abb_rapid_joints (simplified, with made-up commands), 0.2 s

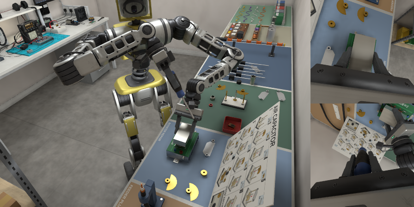R joints 97 24 -75 118 -116 90 16, 446 3 350, 63 23 -74, -77 32 -55, 33. L joints 59 40 -81 112 -129 55 29, 445 36 92, 36 -46 -81, -73 -68 6, 53. Torso joints 445. Base. Camera 1045 -276 772, -76 25 -60, 37 93 -7
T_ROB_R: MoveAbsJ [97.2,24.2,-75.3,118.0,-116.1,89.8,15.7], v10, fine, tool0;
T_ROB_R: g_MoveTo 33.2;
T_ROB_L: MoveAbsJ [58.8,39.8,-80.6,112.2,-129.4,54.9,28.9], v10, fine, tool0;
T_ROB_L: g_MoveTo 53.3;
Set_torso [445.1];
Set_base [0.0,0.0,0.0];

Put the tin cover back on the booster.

T_ROB_R: MoveAbsJ [97.2,24.2,-75.2,118.0,-116.1,89.9,15.8], v10, fine, tool0;
T_ROB_R: g_MoveTo 24.0;
T_ROB_L: MoveAbsJ [58.4,39.3,-80.6,108.9,-125.0,53.0,26.0], v80, fine, tool0;
T_ROB_L: g_MoveTo 43.3;
